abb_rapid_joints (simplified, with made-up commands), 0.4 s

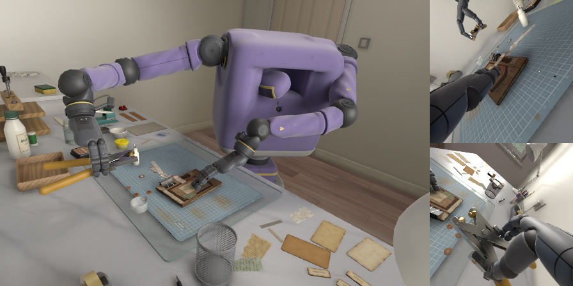R joints 18 74 -3 81 95 -63 -37, 490 -564 114, -1 0 -100, 91 42 -1, 63, tips 17 1 106, 26 79 107, 7 79 107. L joints 71 -14 -94 69 48 -48 25, 417 -234 4, 1 -1 -100, -39 92 -1, 26, tips 51 -88 63, 26 -130 83, 7 -130 83. Torso joints 267. Camera 1086 -365 433, -91 14 -39, 12 99 7
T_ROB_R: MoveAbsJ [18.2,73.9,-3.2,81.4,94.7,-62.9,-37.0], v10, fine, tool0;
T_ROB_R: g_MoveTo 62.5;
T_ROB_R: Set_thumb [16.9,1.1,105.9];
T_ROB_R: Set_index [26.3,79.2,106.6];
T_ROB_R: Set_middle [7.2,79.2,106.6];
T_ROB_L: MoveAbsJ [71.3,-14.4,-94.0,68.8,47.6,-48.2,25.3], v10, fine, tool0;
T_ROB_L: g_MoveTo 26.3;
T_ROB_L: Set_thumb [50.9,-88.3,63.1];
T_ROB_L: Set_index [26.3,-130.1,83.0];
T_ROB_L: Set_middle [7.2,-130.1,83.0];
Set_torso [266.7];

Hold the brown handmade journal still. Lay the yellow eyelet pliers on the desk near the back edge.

T_ROB_R: MoveAbsJ [36.9,65.1,-14.9,70.7,77.7,-61.3,-22.9], v200, fine, tool0;
T_ROB_R: g_MoveTo 47.6;
T_ROB_R: Set_thumb [21.3,35.2,101.8];
T_ROB_R: Set_index [26.3,54.1,102.4];
T_ROB_R: Set_middle [7.2,66.1,105.6];
T_ROB_L: MoveAbsJ [71.2,-14.8,-94.3,67.8,48.4,-48.7,24.7], v10, fine, tool0;
T_ROB_L: g_MoveTo 23.1;
T_ROB_L: Set_thumb [50.7,-88.3,63.1];
T_ROB_L: Set_index [26.3,-126.5,88.1];
T_ROB_L: Set_middle [7.2,-126.5,88.1];
Set_torso [267.8];
